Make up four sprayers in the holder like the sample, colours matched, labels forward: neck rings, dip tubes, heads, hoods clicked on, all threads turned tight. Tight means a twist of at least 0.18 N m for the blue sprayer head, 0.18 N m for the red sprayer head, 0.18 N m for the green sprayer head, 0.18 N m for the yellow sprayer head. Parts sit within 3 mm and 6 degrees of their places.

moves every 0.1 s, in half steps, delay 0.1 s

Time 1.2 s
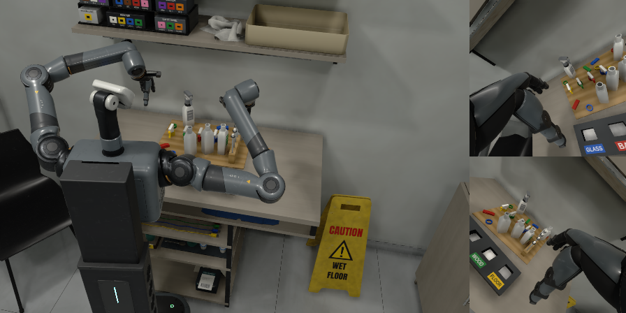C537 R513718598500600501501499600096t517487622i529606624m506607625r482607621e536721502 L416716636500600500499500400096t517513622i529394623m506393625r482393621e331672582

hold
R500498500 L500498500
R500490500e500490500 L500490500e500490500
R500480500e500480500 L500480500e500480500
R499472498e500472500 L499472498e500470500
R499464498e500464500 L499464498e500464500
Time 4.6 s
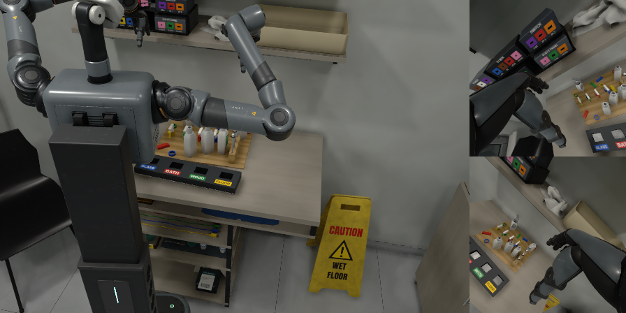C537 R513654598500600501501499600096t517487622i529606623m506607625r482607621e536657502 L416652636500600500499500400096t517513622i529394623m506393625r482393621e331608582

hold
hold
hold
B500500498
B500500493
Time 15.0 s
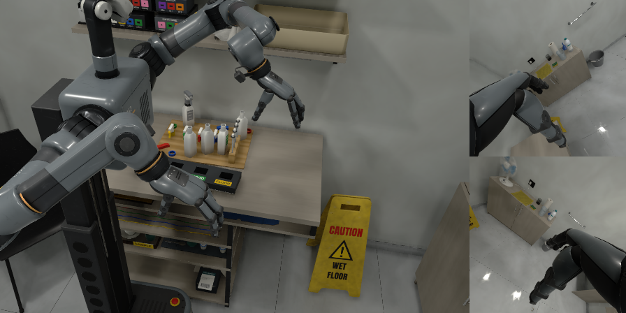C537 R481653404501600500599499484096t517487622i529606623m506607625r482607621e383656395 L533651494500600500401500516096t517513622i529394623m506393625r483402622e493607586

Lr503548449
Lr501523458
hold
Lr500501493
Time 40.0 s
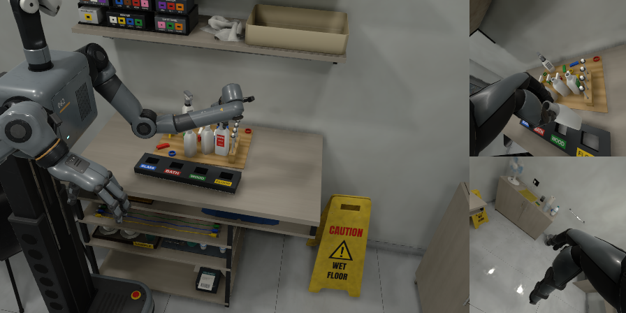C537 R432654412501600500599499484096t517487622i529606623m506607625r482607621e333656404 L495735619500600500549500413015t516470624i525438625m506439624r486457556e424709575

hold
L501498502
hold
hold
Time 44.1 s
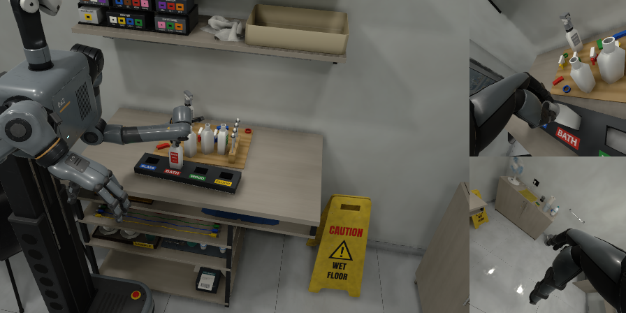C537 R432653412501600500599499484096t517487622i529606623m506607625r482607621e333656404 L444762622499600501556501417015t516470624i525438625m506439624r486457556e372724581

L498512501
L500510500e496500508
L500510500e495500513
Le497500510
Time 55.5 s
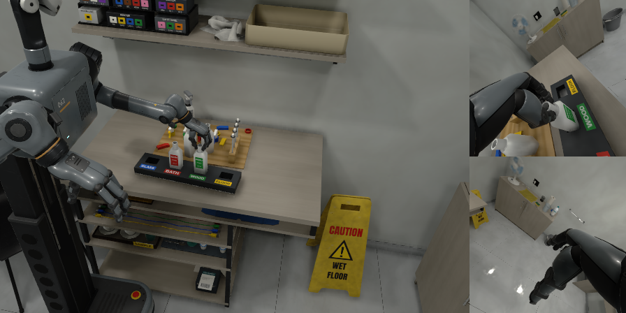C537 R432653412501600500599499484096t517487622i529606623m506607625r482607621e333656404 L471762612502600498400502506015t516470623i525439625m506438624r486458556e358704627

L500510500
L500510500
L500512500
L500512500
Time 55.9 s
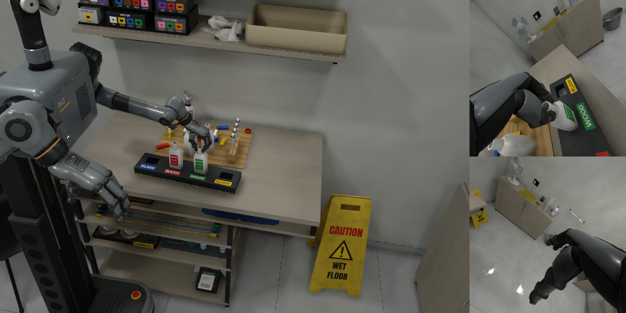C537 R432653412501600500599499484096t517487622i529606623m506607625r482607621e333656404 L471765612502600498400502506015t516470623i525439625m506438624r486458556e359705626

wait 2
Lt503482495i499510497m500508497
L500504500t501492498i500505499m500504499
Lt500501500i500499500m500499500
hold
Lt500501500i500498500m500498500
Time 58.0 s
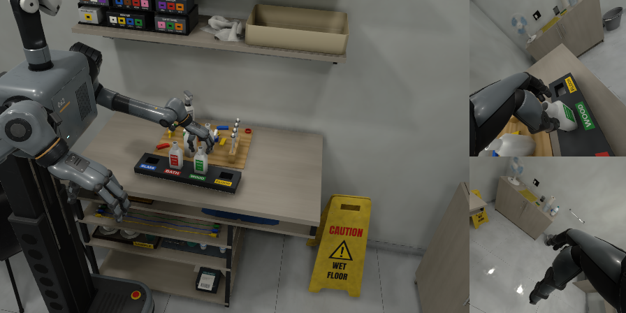C537 R432653412501600500599499484096t517487622i529606623m506607625r482607621e333656404 L471765612502600498400502506049t517486624i526421625m506421624r487460566e358705626

L497448512500510500500
L493454527500522500500
L489472540500532500500
L488490545501536502500
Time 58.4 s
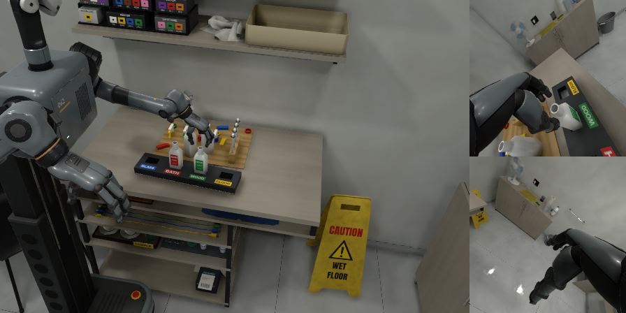C537 R432653412501600500599499484096t517487622i529606623m506607625r482607621e333656404 L470756616502600498401502517049t517486624i526421625m506421624r487460566e358695636

L484506556501536502500
L478514565501534502500
L471514577500528500500
L466510586500520500500
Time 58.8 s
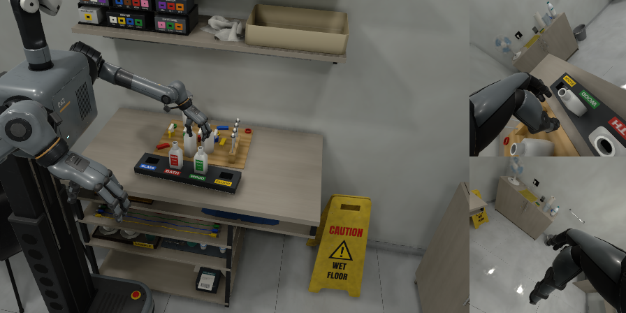C537 R432653412501600500599499484096t517487622i529606623m506607625r482607621e333656404 L467757627501600499408501539049t517486624i526421625m506421624r487460567e360683644

L463506593501514502500
L466504593501512502500
L473502579501510502500
L481502560501508502500
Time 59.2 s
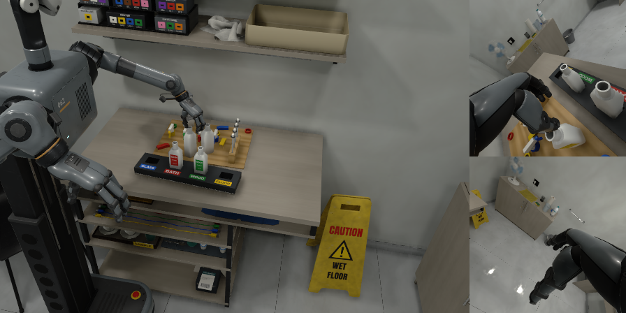C537 R432653412501600500599499484096t517487622i529606623m506607625r482607621e333656404 L459759646500600500414500550049t517486624i526421625m506421624r487460567e359676647

L490502534
L497500512500502500500
hold
hold
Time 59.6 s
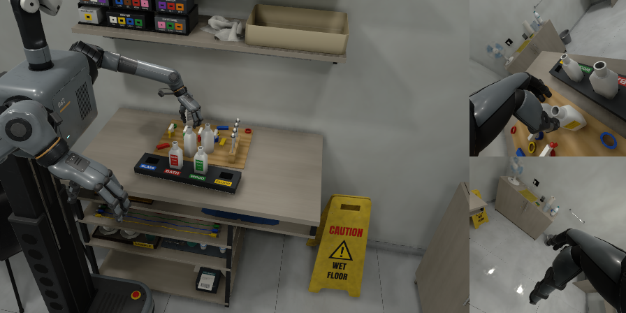C537 R432653412501600500599499484096t517487622i529606623m506607625r482607621e333656404 L457759654500600500416500554049t517486624i526421625m506421624r487460567e359677647

L496506498t500498500i500502500m500501500
L492514499t500494500i499506500m500505500
L490522497500500503500
L493526497t500495500i499506500m500505500
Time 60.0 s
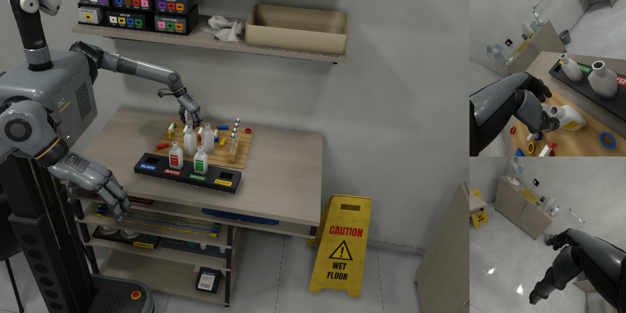C537 R432653412501600500599499484096t517487622i529606623m506607625r482607621e333656404 L456760654500600500416500554045t517484624i526423625m506422624r487460567e359677647

L496526498t500496500i499507500m500505500
L497522500t500496500i499507500m500505500
L498514501t500496500i499507500m500505500
L500508500t500495500i499507499m500505500
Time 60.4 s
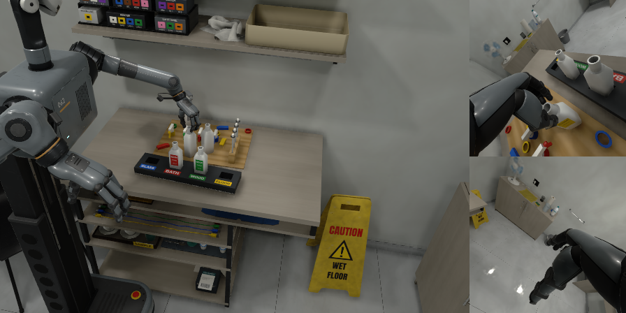C537 R432653412501600500599499484096t517487622i529606623m506607625r482607621e333656404 L455765654499600500416499554032t517478624i525432625m506429624r487460567e360680646

Lt500495500i499507499m500505500
Lt500495500i499506500m500505500
Lt500495500i500505500m500505500
Lt500495500i500505500m500505500
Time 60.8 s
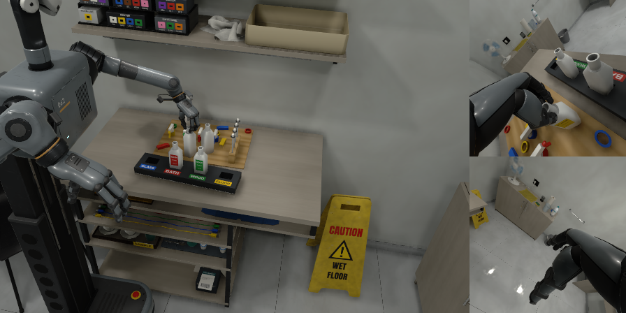C537 R432653412501600500599499484096t517487622i529606623m506607625r482607621e333656404 L455766654499600500416499554019t517473624i525440625m506435625r487460567e360681646

Lt500498499i500502499m500501499
Lt501491497i500504498m500503498r500500499
Lt501483495i499507497m500506497r500500497
Lt502479494i499509497m500509497
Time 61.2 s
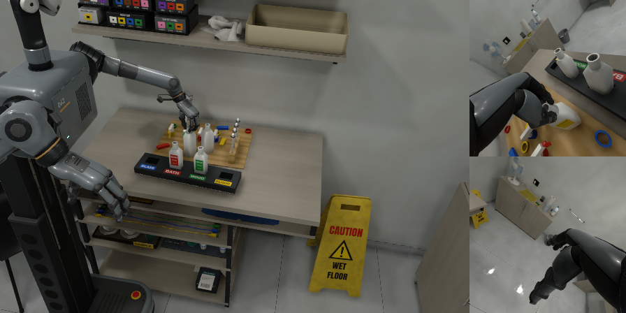C537 R432653412501600500599499484096t517487622i529606623m506607625r482607621e333656404 L455766654499600500416499554016t517472624i525442625m506437624r487460566e360680646

L500500500t502481494r500500497
Li499510497m500510496r500500497
Lr500500497
Lr500500497
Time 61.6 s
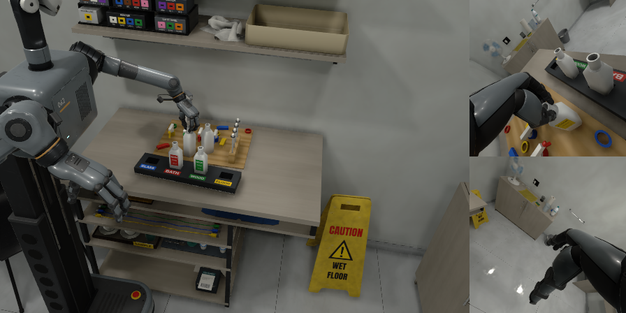C537 R432653412501600500599499484096t517487622i529606623m506607625r482607621e333656404 L455766654499600500416499554013t517469623i524442625m506436625r487460562e360681646

L500496500
L500472500r500499497
L500448500500496500500
L501446494500484500500
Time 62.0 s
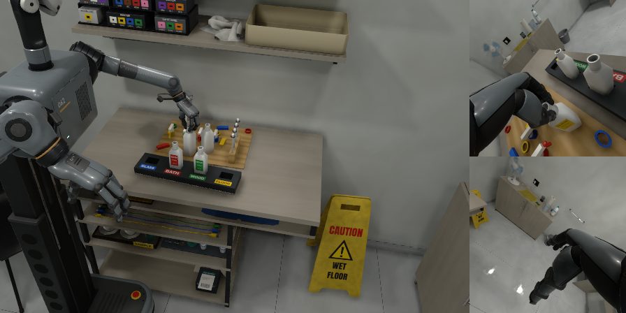C537 R432653412501600500599499484096t517487622i529606623m506607625r482607621e333656404 L455764654499600500416500554013t517469623i524442625m506437625r487460559e359679646

L502458489500472500500r500499499
L504474485500464500500
L507486483502462499500
L512496482500462497500r500499499
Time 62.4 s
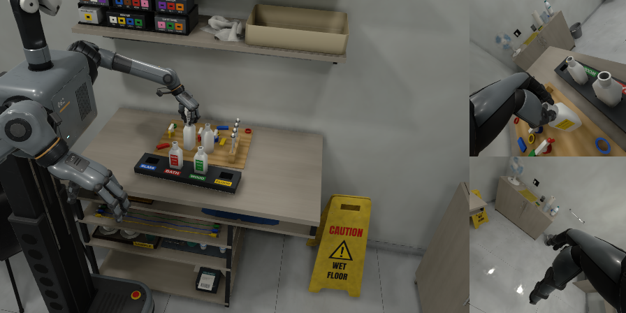C537 R432653412501600500599499484096t517487622i529606623m506607625r482607621e333656404 L456755652499600500406499534013t517469623i524442625m506437625r487458557e353673647

L512500482499462498500
L515498480499462498500
L516498478500462500500
L522498479500462500500
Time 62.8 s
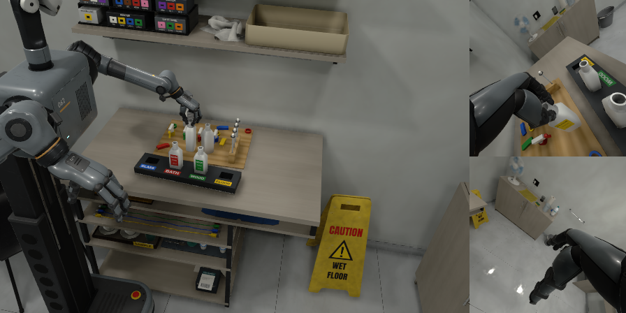C537 R432653412501600500599499484096t517487622i529606623m506607625r482607621e333656404 L459754647500600500400500507013t517469623i524443625m506437625r486457556e350681642

L525500477502462499500
L531498475502462499500
L537498473500462500500
L545496473500464500500
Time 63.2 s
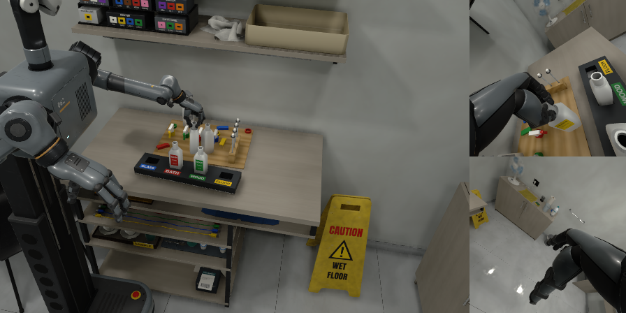C537 R432653412501600500599499484096t517487622i529606623m506607625r482607621e333656404 L465754643500600500402500478013t517469623i524443625m506437624r486457556e353696633

L548496471502464499500
L553494467502462499500
L556492462500462500500
L560492460501462502500
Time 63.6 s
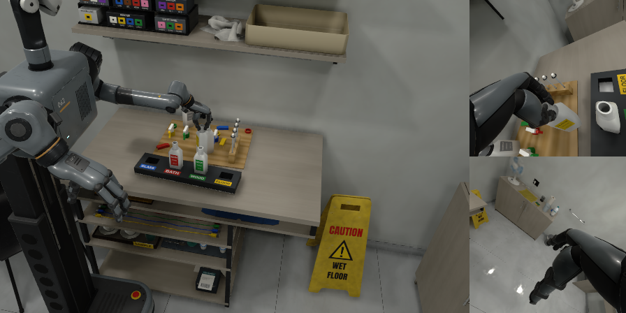C537 R432653412501600500599499484096t517487622i529606623m506607625r482607621e333656404 L474753637501600500410501455013t517469623i524442625m506437625r486457556e361705627

L560492457503462500500
L559494455502464499500
L555496453500464500500
L549498452500464500500
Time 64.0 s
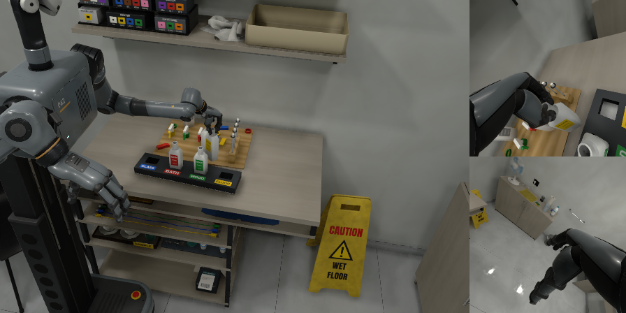C537 R432653412501600500599499484096t517487622i529606623m506607625r482607621e333656404 L487751628500600501427501432013t517469623i524442625m506437625r486457556e379714618

L543500450502462499500e575512456
L537502449503462500500
L534504448501464502500
L530508449500464500500
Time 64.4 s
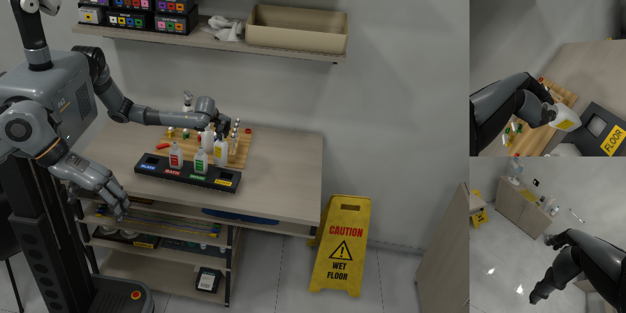C537 R432653412501600500599499484096t517487622i529606623m506607625r482607621e333656404 L497751616500600502451501413013t517469623i524442625m506437624r486457556e398717606

L527512451500464500500
L518516460500472500500
L512518472502482499500
L503512488500490500500
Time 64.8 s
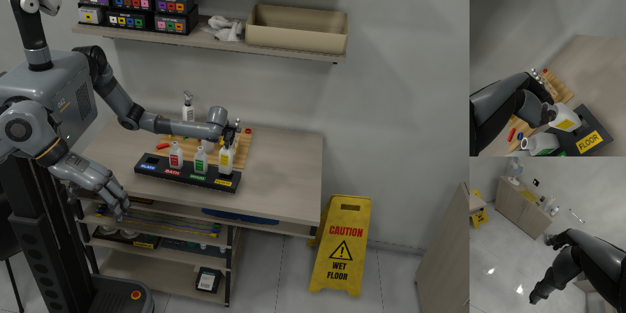C537 R432653412501600500599499484096t517487622i529606623m506607625r482607621e333656404 L502754607499600502471501404013t517469623i524442625m506437625r486457556e407717597

hold
hold
hold
hold
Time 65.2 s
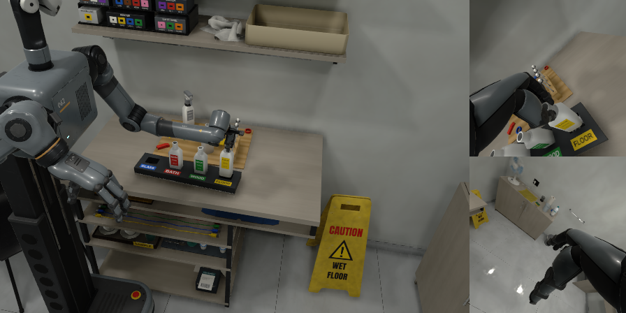C537 R432653412501600500599499484096t517487622i529606623m506607625r482607621e333656404 L502755606499600502476501403013t517469623i524442625m506437625r486457556e408717595

hold
L499502498502500499500
L499506496502502496500t501483494m500511495
L499510496501502494500
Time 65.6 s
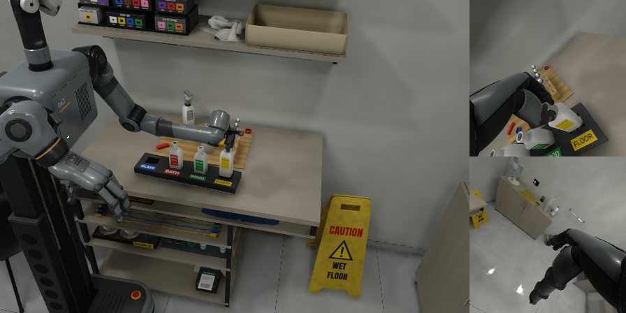C537 R432653412501600500599499484096t517487622i529606623m506607625r482607621e333656404 L502756605500600502475502403013t517469623i524442625m506437624r486457556e408717595

L499508498500500497500
L499508498
L500510500
L500512500
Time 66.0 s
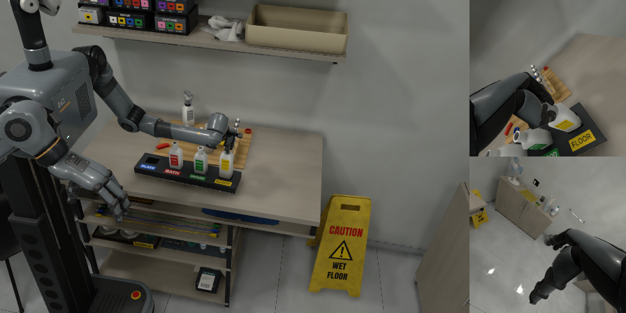C537 R432653412501600500599499484096t517487622i529606623m506607625r482607621e333656404 L502758605502600503475503403013t517470623i524443625m506437624r486457556e407717595

L500510500
L500510500
L500510500
L500512500
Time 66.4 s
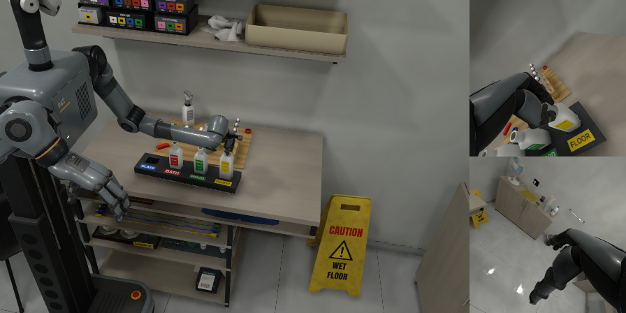C537 R432653412501600500599499484096t517487622i529606623m506607625r482607621e333656404 L502761605501600503475503403013t517470623i524443625m506437624r486457556e407717595

L500512500
L500510500
L500510500
L498510501
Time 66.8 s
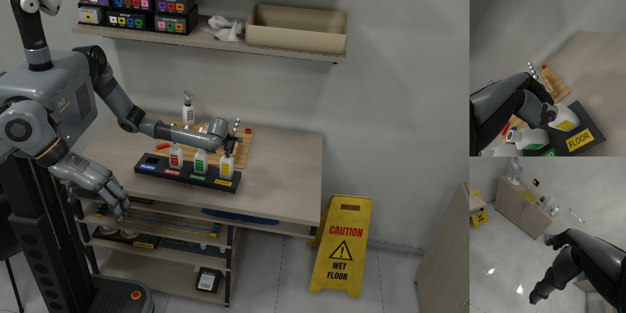C537 R432653412501600500599499484096t517487622i529606623m506607625r482607621e333656404 L503763605501600503475503403013t517470623i524443625m506437624r486457556e406717595

L498512501
L500512500
L500510500
L500506500
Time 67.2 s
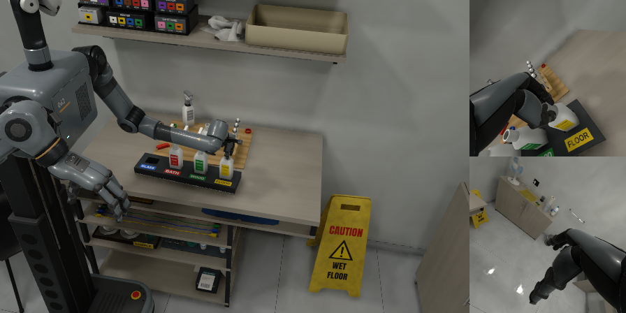C537 R432653412501600500599499484096t517487622i529606623m506607625r482607621e333656404 L502765605501600503475503403013t517470623i524443625m506437624r486457556e406718594

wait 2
L500506500t501491498i500505498m500505498
Lt501500500i500500501m500501500
Lt500501500i500499500m500499500
Lt500501500i500498500m500498500
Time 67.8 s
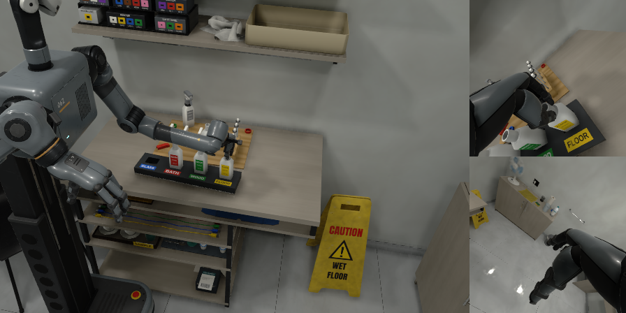C537 R431653412501600500599499484096t517487622i529606623m506607625r482607621e333656404 L502766605502600503475503403015t517471623i524442625m506436624r486457556e406718594

Lt500502500i500498499m500498500
Lt500502500i500497500m500497500
Lt500508500i501488500m500491500r500501504
Lt500513500i502482500m500487500r500501505
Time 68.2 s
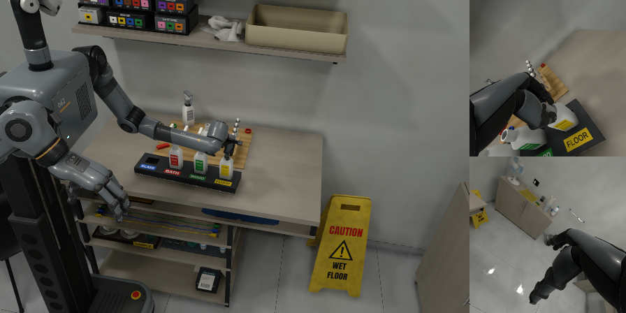C537 R432653412501600500599499484096t517487622i529606623m506607625r482607621e333656404 L503766605501600503475503403020t517473623i525440625m506433624r486457557e406718594

Lt500512500i502483500m500488500r500501505
Lt500507500m500494500r500501505
Lr500501505
Lr500501504
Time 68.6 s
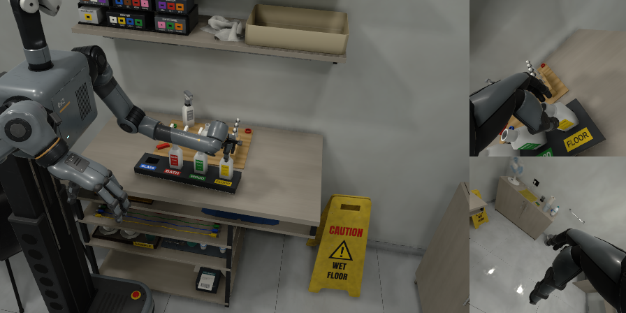C537 R432653412501600500599499484096t517487622i529606623m506607625r482607621e333656404 L502766605501600503475503403048t517485623i526421625m506421624r487459563e406718594

hold
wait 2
L500498500
L500484500
L500458500
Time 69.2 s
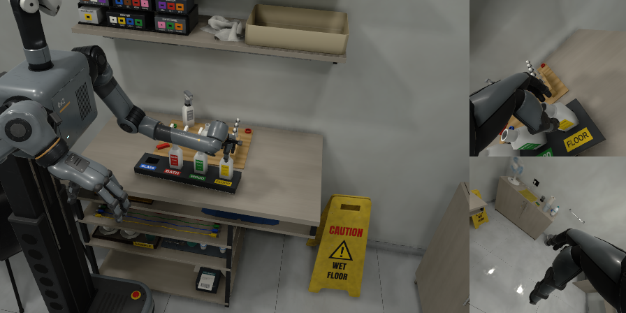C537 R432653412501600500599499484096t517487622i529606623m506607625r482607621e333656404 L502766605501600503475503403048t516486623i526421625m506421624r487460566e406718594

L497442512500508500500
L493442532500522500500e479496542
L490454549500532500500
L489468557498536501500
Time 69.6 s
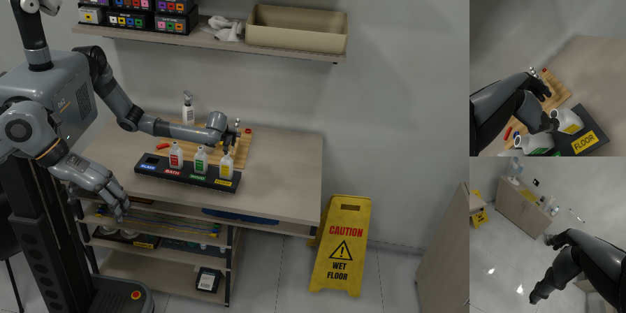C537 R432653412501600500599499484096t517487622i529606623m506607625r482607621e333656404 L502756608502600503468503405048t516486623i526421625m506421624r487460566e404717599

L485482562498536501500
L485488565500538500500
L483490566500538500500
L481492570498536501500
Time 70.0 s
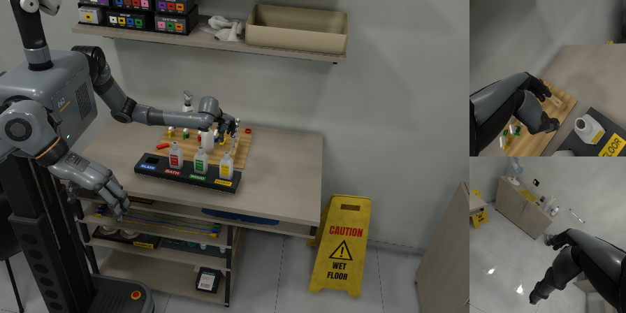C537 R432653412501600500599499484096t517487622i529606623m506607625r482607621e333656404 L499751621502600502443502418048t516486623i526421625m506421624r487460566e395716610

L477496575498536501500
L474498577500536500500e449470559
L472498574500536500500
L473500569498536501500
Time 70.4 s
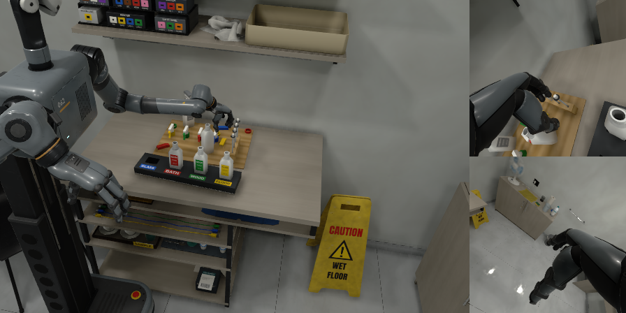C537 R432653412501600500599499484096t517487622i529606623m506607625r482607621e333656404 L494750638501600501421502439048t516486623i526421625m506421624r487460566e382709625

L474504560498536501500
L474506550500536500500
L476506542500536500500
L477508533500536500500
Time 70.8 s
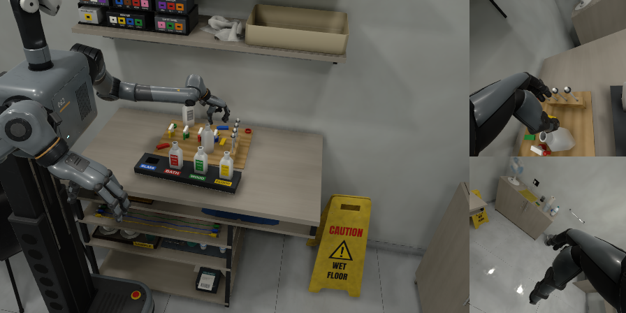C537 R432653412501600500599499484096t517487622i529606623m506607625r482607621e333656404 L489751649501600500409501459048t516486623i526421625m506421624r487460566e376703632

L480508527500536500500
L482508523500538500500
L482506520500538500500
L483508517500536500500
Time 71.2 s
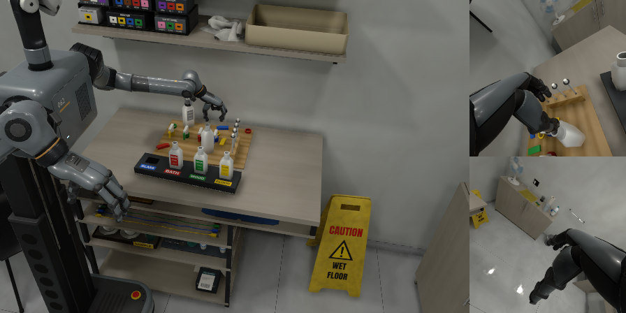C537 R432653412501600500599499484096t517487622i529606623m506607625r482607621e333656404 L484752655501600500401501486048t516486623i526421625m506421624r487460566e372695639

L483508514500536500500
L484508512500536503500
L485510510500536503500
L487510509500536500500
